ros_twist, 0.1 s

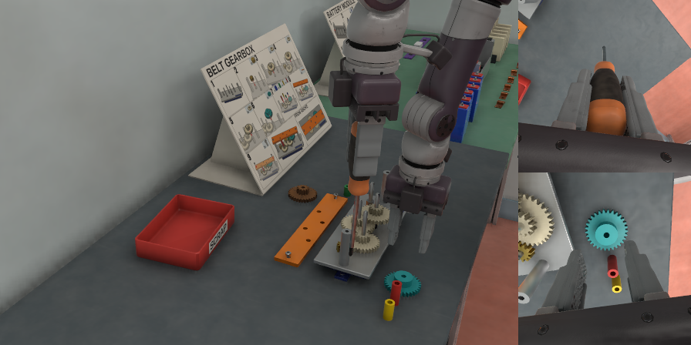R 283 149 946, 1 0 -100, -100 0 -1, 42. L 322 356 1181, 0 0 -100, -53 85 0, 30. Base. Camera 127 1055 1541, 38 -79 -47, -90 -45 2

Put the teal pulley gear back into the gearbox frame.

right_twist: {linear: {x: -0.004, y: 0.003, z: -0.107}, angular: {x: 0.00, y: 0.00, z: 0.00}}
right_gripper: {position: 0.042}
left_twist: {linear: {x: 0.000, y: 0.000, z: 0.000}, angular: {x: 0.00, y: 0.00, z: 0.00}}
left_gripper: {position: 0.021}
cmd_vel: {linear: {x: 0.000, y: 0.000}, angular: {z: 0.00}}
